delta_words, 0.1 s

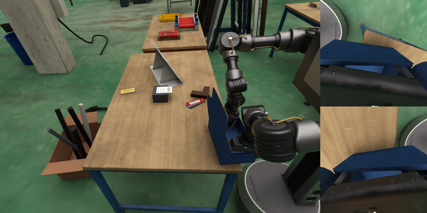R 298 817 745, -22 97 -1, 97 22 4, 110. L 306 818 526, -23 97 -1, -97 -23 -4, 110. Base. Camera 1633, -6 65 76, 100 9 0

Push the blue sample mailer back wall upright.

R left 36 near 1 ccw 5 tipleft 1 L left 16 down 1 away 1 ccw 5 tipleft 1 B500500500
